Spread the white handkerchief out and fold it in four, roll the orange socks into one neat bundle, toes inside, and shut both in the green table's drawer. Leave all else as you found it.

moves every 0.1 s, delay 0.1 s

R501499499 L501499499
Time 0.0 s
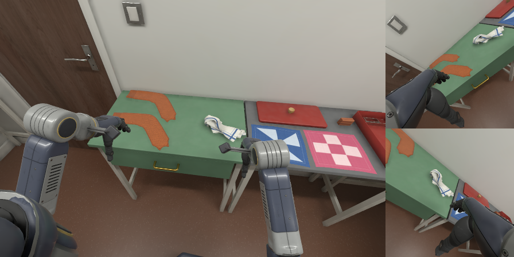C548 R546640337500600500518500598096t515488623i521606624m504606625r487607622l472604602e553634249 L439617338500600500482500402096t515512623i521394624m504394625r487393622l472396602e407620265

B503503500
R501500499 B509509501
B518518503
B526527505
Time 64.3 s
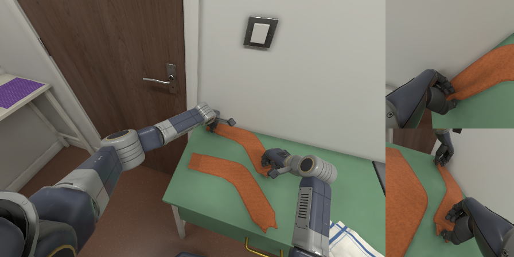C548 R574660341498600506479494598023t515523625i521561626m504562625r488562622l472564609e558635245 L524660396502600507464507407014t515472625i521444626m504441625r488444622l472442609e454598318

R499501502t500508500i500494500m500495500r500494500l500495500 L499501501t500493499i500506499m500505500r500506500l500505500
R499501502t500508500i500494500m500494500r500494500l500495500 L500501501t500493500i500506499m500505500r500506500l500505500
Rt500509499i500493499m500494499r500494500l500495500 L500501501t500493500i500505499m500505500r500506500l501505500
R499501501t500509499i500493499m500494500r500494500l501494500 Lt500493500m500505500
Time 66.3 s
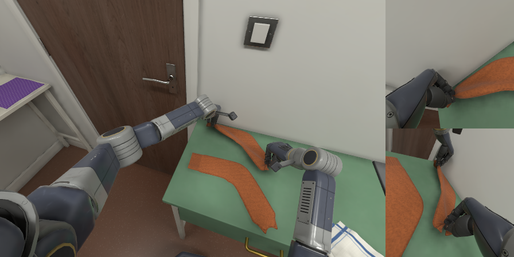C548 R574653342498600506479494598000t514539625i520549625m505550626r488547621l472549609e559634248 L524653396502600507464507407000t513463626i519450626m505450626r488453622l472451609e452596318

hold
R499500499
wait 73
R499494497 L499494497
R498488495 L498488495
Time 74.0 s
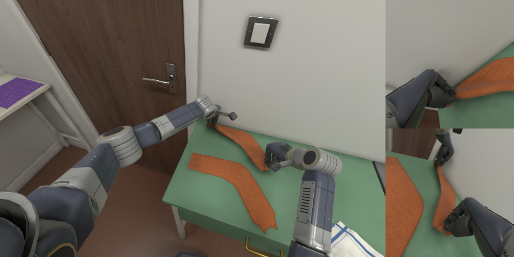C548 R573653342498600506479494598000t514539625i520549625m505550626r488547621l472549609e559634248 L524653396502600507464507407000t513463626i519450626m505450626r488453622l472451609e452596318

R498481492 L496481492e490494502
R497477488500499500500 L495476487
R497478482501498500500 L494478479500499500500
R497484476501497500500 L492484472500497500500
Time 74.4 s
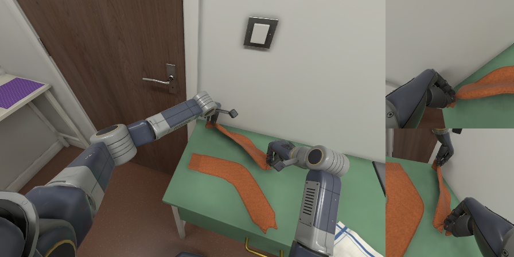C548 R573646339498600506479494598000t514539625i520549625m505550626r488547621l472549609e559634248 L523646392502600507464507407000t513463626i519450626m505450626r488453622l472451609e447595319

R498490472501497500500 L491490466499496500500
R498493470501496500500 L490494462499496500500e482509493
R497495469500496500500 L489496462500496500500e483509492
R497498470500496500500 L489498463500496500500e485510490
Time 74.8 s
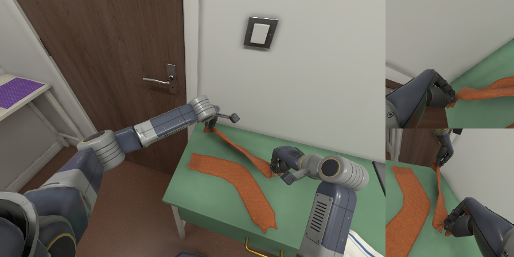C548 R572641328498600508474492596000t514539625i520549625m505550626r488547621l472549609e557635242 L519640379502600507469508405000t513463626i519450626m505450626r488453622l472451609e438598316

R495502472 L490502466499497501500
R493507475500498501500 L489508470499498501500
R491512478 L489513475
R489516480 L488517479
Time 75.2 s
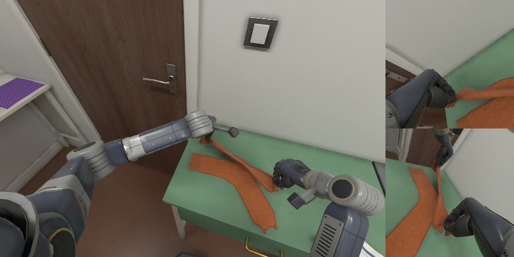C548 R570642316497600508470491595000t514539625i520549625m505550626r488547621l472549609e553636231 L515641364502600507474508404000t513463626i519450625m505450626r488453622l472451609e432604311

R488518480 L488518480
R488518480 L488518481e487511485
R489517482 L489517482e488509486
R490515484 L490515483e490510486
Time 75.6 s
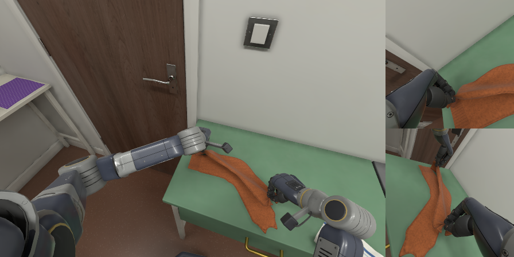C548 R565649307497600508470491595000t514539625i520549625m505550626r488547621l472549609e546634218 L510649356502600507474507404000t513463626i519450625m505450626r488453622l472451609e426610304

R492513486 L492514486e492509487
R493512488 L493512488
R494510490 L494511490
R495509491 L495510491
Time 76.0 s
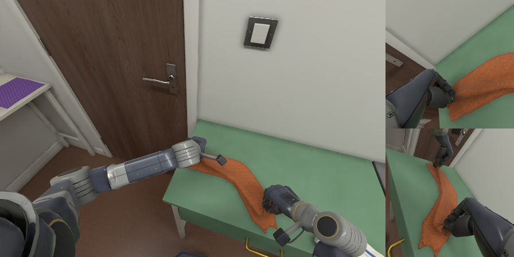C548 R561655301497600508470491595000t514539625i520549625m505550626r488547621l472549609e542631208 L506655350502600507474507404000t513463626i519450625m505450626r488453622l472451609e422614298

R496506493 L497507493
R497504495 L498504496
R499502498
hold
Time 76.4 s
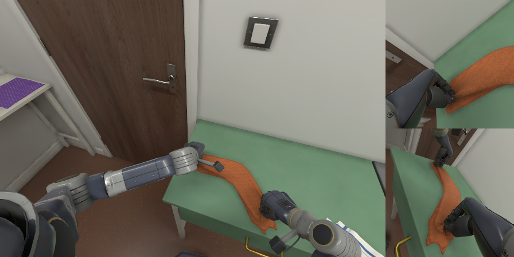C548 R560658298497600508470491595000t514539625i520549625m505550626r488547621l472549609e540629203 L505659347502600507474507404000t513463626i519450625m505450626r488453622l472451609e421616295

hold
hold
R499497501499499499500
R498495504497499498500
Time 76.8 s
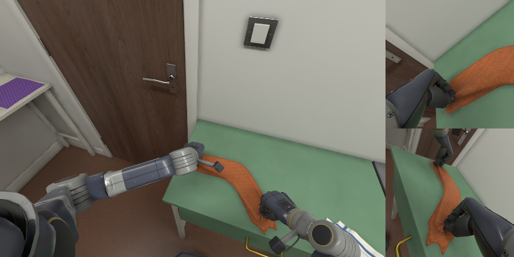C548 R559659298497600508470492595000t514538625i520549625m505550626r488547621l472549609e540628203 L504659347501600507474507404000t513463626i519450625m505450626r488453622l472451609e421616294

R497492508494499498500
R496489512491499497500
R495489516487499496500
R494491519484499495500
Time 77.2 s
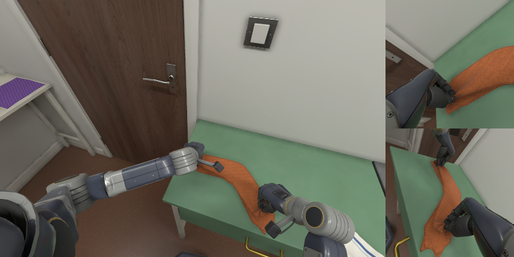C548 R558655302501600497468504595000t514539625i520549625m505550626r488547621l472549609e545632212 L504659347501600507474507404000t513463626i519450625m505450626r488453622l472451609e421616295

R493494521481499494500
R493498521479500493500
R493501521480500493500
R493504519482500494500
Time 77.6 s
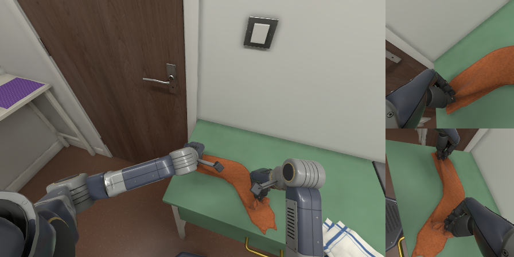C548 R556653311511594468469534589000t514539625i520549625m505550626r488547621l472549609e556636237 L504659347501600507474507404000t513463626i519450625m505450626r488453622l472451609e421615294

R494507516485500495500
R495508513489500496500
R497506509492500497500
R498504506495499498500
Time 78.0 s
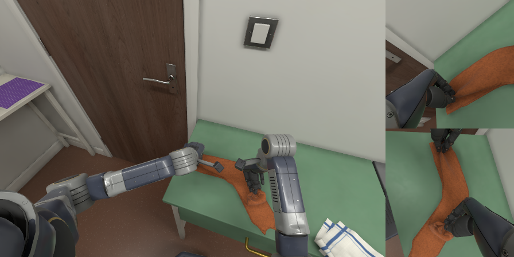C548 R553656317517584448473555579000t514539625i520549625m505550626r488547621l472549609e559633254 L504659347501600507474507404000t513463626i519450625m505450626r488453622l472451609e421615294

hold
hold
R500500499
hold
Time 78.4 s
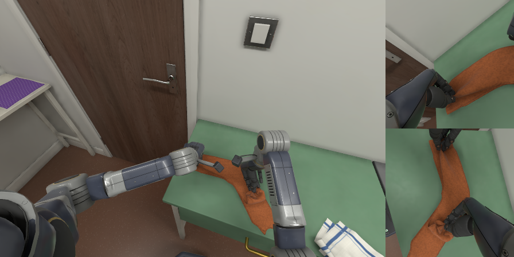C548 R553657318519582446473557577000t514539625i520549625m505550626r488547621l472549609e559632258 L504659347501600507474507404000t513463626i519450625m505450626r488453622l472451609e421616294

hold
hold
R500500499
hold
R500500499
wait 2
R500499500t504524490i500488495m499495497r499504501l499503501 Lt505471488i500514494m500506496r499497500l499498500
R500498501t502502497i501508501m498512500r498516503l496515503 Lt504489495i501500499m499494499r500492500l498490501
R499497502501500500500t501476500i501530502m499528501r499535502l498532502 L500500500t503508498i502485500m499481501r499476502l499479501
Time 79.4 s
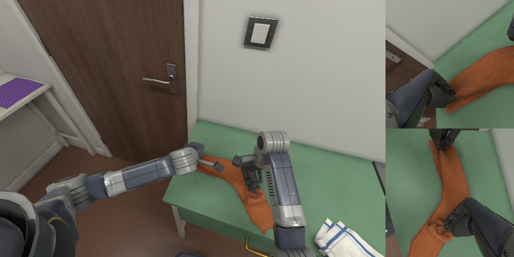C548 R553657318519582446473557577000t514539625i521549625m505550626r488547622l472549610e559632258 L504659347501600507474507404000t513463626i519450626m505450626r488453622l472451609e421616294

R498496503502500501500t501467499i500535501m500531500r500532500l501536499 Lt502516499i502480500m500479500r500474501l501478500
R498496504502500501500t501467500i499531498m500522499r501521498 Lt502520500i501481500m500483500r500482500
R498496505503501501500t500483499i499517497m500514498r501510498 L500498499t500513500m500492499r501494498l501492499
R498494505504501501500t500495500r501506499l501505498 L500496498t500504500i500496500m500498500
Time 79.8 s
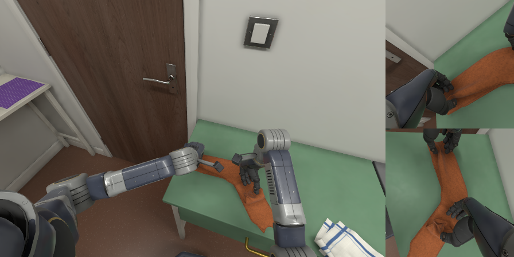C548 R552656320518583448472555578054t515511625i522580627m504580626r487581623l471585611e559631259 L504659347501600507474507404029t515475624i521431626m504430626r487428623l472429610e421615294

R498492504506500502500i499505499 L500492498r500500499l500498500
R499488503511500504500i500501500 L500486498
R500485499515500505500 L500481498
R504485488519500506500 L498479499e497492508
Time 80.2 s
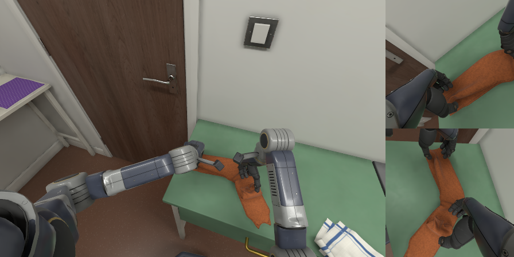C548 R552652322515589457471546584067t515506625i521589625m504587625r488587622l473587610e559632257 L504656346502600507474507404037t515479624i521427626m504428626r488427621l472425609e421615295

R508486476521500507500i500499500 L494478499501502500500e492490506
R511489464521501507500 L483479499502505499500e480491495
R513494457520501507500 L472481500503507498500e467491484
R513502457516501505500 L461483501505510496500e455487472
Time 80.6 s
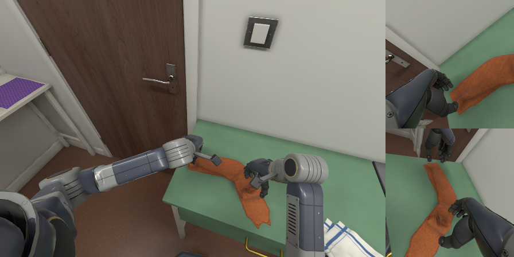C548 R554647314505599486468515594066t515506625i521588625m504587625r488587622l473586610e555636236 L501647346502600508470509405037t515479624i521427626m504428626r487427621l472425609e416611295

R512510461511501504500 L453483501506512496500e448480463
R509514469507501502500 L449484501506512496500e448471458
R507515479504501501500 L450485501506513496500e451461459
R504512489 L451485501506513496500e455448463
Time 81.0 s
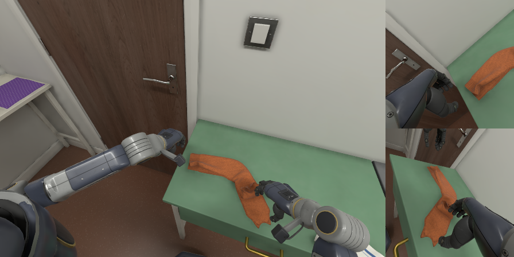C548 R559650299498600505469495595066t515506625i521587625m504587625r488587622l473586610e543631209 L482639348510598516456519412037t515479624i521427626m504428626r487427621l472425609e395603281

R502507495 L453485501506512497500
L465488502504509498500
R501501499 L479492501502505498500
L486495500502504498500
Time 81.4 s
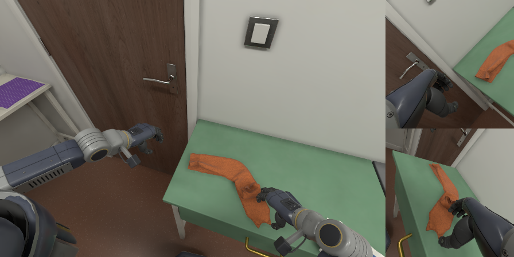C548 R561653296498600506470493595066t515506625i521587625m504587625r488587622l473586610e541629205 L463633349517596522442528423037t515479624i521427626m504428626r487427621l472425609e380578268

L487496499502504498500
L485495500502503500500e498462504
L485494501502503500500e497498487
L484494500502504499500
